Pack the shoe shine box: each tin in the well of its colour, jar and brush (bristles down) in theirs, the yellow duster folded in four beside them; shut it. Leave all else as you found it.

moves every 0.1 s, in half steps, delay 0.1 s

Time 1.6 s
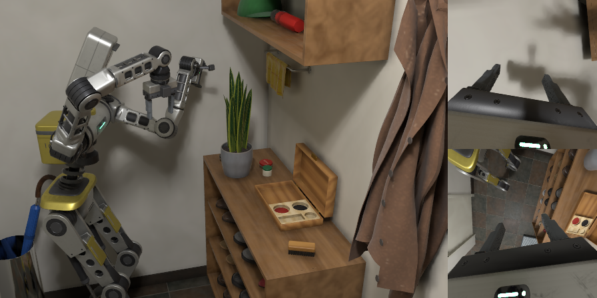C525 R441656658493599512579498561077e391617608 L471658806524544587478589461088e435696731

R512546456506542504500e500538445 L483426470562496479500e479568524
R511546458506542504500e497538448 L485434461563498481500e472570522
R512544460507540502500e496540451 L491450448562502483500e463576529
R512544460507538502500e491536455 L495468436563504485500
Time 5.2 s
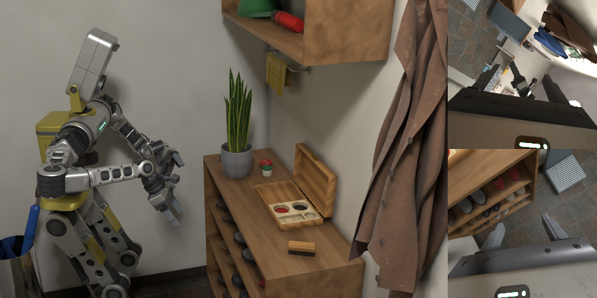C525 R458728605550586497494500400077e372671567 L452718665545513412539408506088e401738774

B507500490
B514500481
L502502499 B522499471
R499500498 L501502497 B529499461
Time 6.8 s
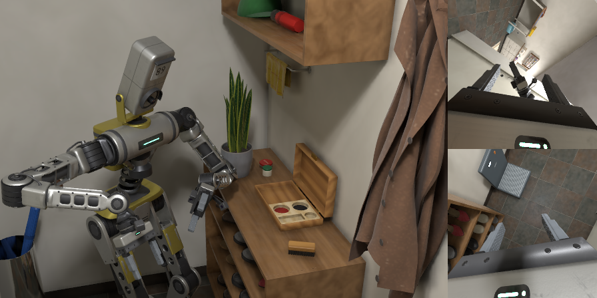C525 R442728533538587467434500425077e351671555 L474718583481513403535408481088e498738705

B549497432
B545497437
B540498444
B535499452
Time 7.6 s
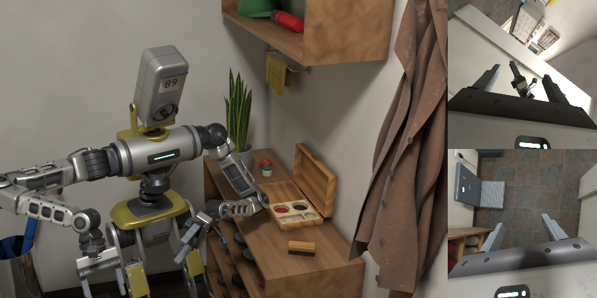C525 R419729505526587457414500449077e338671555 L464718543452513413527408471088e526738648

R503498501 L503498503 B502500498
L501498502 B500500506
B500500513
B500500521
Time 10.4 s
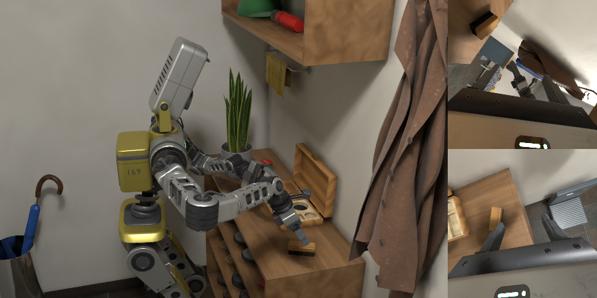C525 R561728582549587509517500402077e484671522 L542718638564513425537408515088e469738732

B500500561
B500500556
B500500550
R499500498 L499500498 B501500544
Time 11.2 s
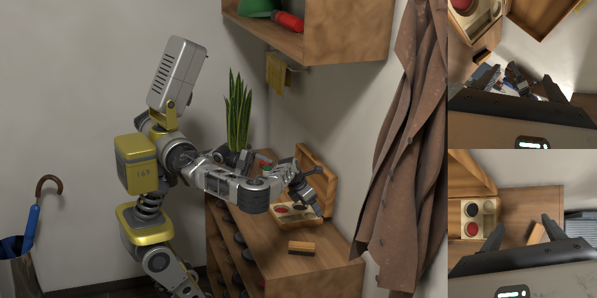C525 R574728620545587523545500411077e518671542 L539718668583513446531408525088e441738738

R499500498 B500500512
L501500497
R499500498
hold
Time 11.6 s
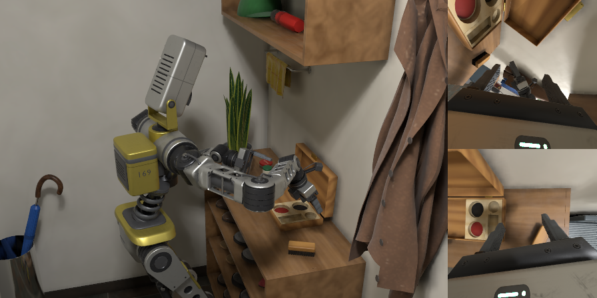C525 R575728624544587524547500412077e522671546 L538718671585513449530408526088e437738738

hold
hold
L483506518508504499500
L464512538518510498500
L444516559527516497500
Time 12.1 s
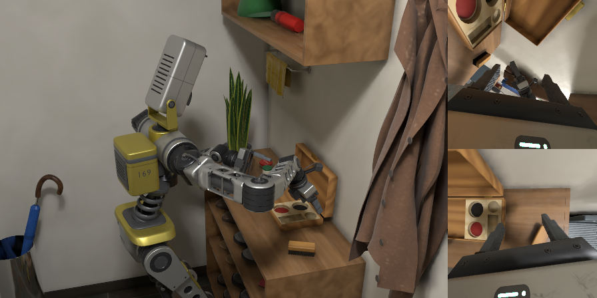C525 R575729624544587524547500412077e522671545 L537718672584514448530408523088e436737740

L432520572534520499500
L425524578537522498500
L425526578537522498500
L432522574534518499500
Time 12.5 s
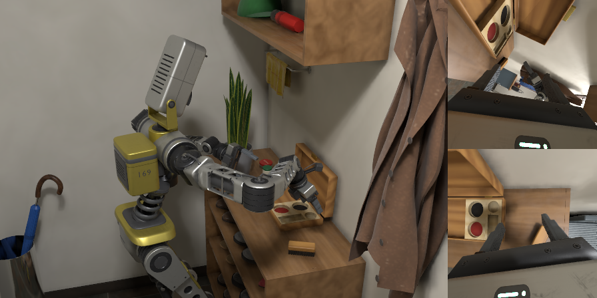C525 R575728624544587524547500412077e522671545 L523723687577526442530405497088e424717762

L440518567531516498500e441388539
L443520564529516499500
L444520565529516499500
L440520565531518498500
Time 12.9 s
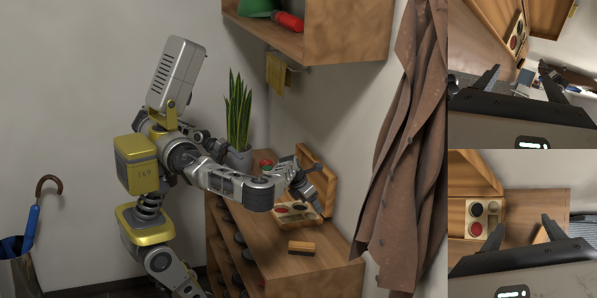C525 R575728624544587524547500412077e522671545 L511727700571538441527407474088e410693771

L436520572533520497500
L433522582535522497500
L435524590537524496500
L441524594539526495500
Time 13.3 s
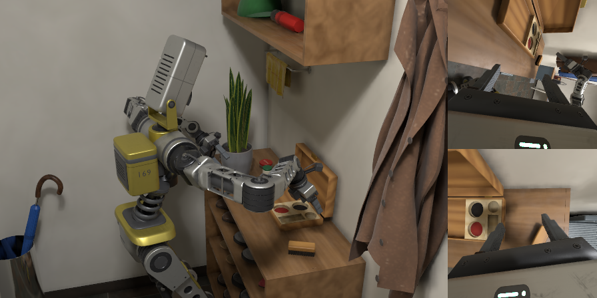C525 R575728624544587524547500412077e522671545 L496732718563552443520418447088e395684769

L447526600539526497500
L453526603539526497500
L462526606539528495500
L471524607539530495500
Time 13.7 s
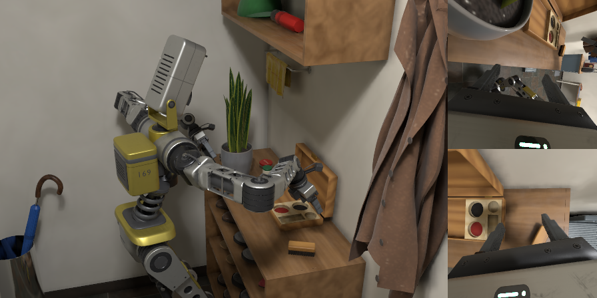C525 R575728624544587524547500412077e522671545 L484737740554566448505436423088e386677766

L483524611539528497500
L496522613539528497500
L513520612538528500500
L527518609539526502500
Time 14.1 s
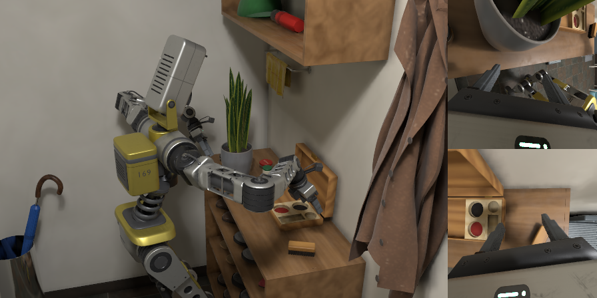C525 R575728624544587524547500412077e522671545 L480742764546578458485460409088e389678767

L544516605537524502500
L557512599537522502500
L562516589535520503500
L561522579531516504500
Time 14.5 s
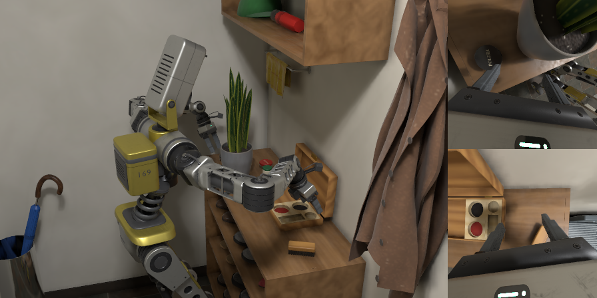C525 R575728624544587524547500412077e522671545 L488745786539588472468485407088e403687771

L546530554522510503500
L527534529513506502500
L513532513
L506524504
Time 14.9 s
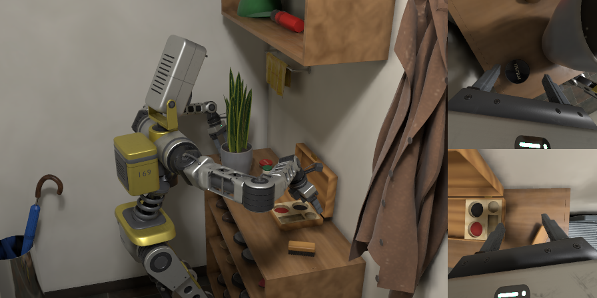C525 R575729624544587524547500412077e522671545 L498751799534592484459499409088e416693772

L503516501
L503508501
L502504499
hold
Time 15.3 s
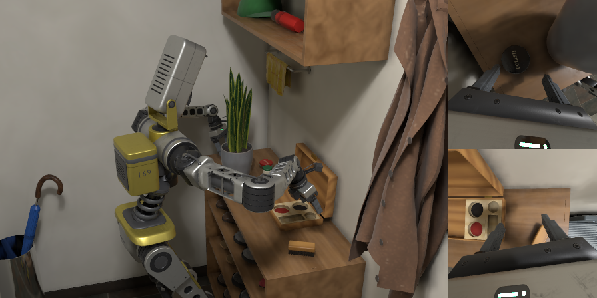C525 R575728624544587524547500412077e522671545 L498755799534593484459500409088e418694771

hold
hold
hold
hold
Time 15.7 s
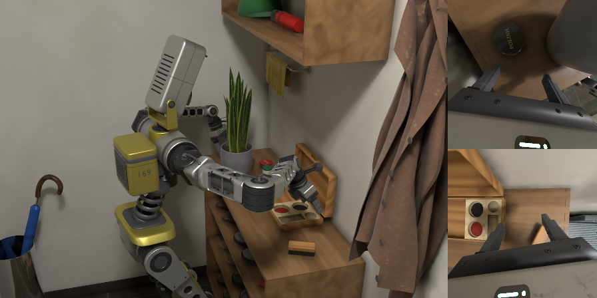C525 R575728624544587524547500412077e522671545 L498755799534593484459500409088e418695771

L511500502
L527500506
L544502506
L553504507
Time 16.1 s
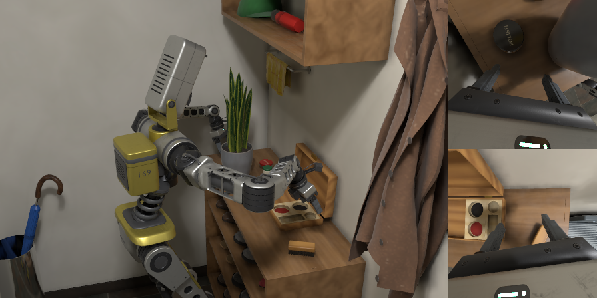C525 R575728624544587524547500412077e522671545 L501755800534593484459500409088e421695771

L551510508e561502492
L542518507
L525524504
L509526501
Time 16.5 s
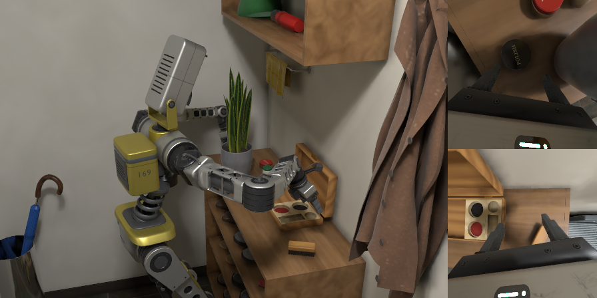C525 R575728624544587524547500412077e522671545 L512757801534593484459499409088e434696770

L501516502
hold
L500500500
hold
L501502502
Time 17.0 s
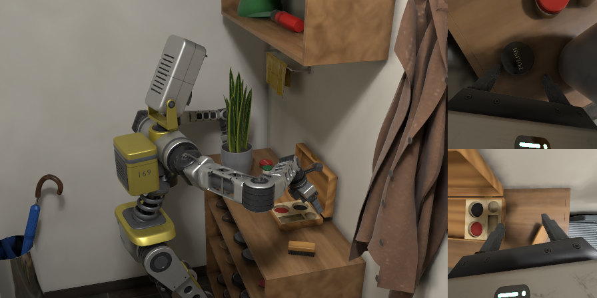C525 R575728624544587524547500412077e522671545 L513761801535593484459500409088e436698769

L508502506
L518500509
L527498506500494500500
L530498502502490499500
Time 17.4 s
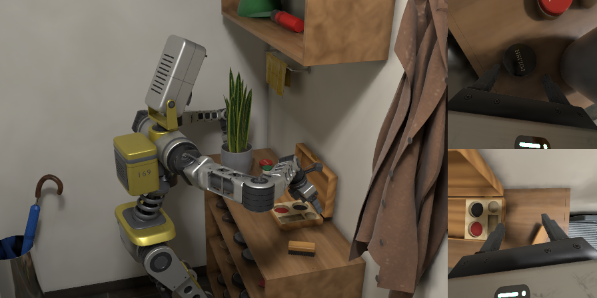C525 R575728624544587524547500412077e522671545 L514761802534593484459500409088e439698768

L529500499502488499500
L524500496500488500500
L513500495
hold
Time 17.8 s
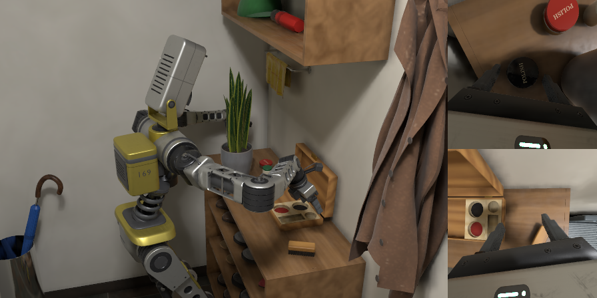C525 R575728624544587524547500412077e522671545 L521761802536593488467500406088e444698766

hold
hold
L500500500500500500462
hold
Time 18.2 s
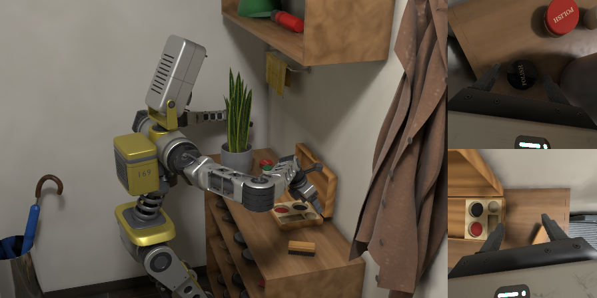C525 R575728624544587524547500412077e522671545 L521761802536593488468500405088e444698766

hold
hold
L501488502
L501464502
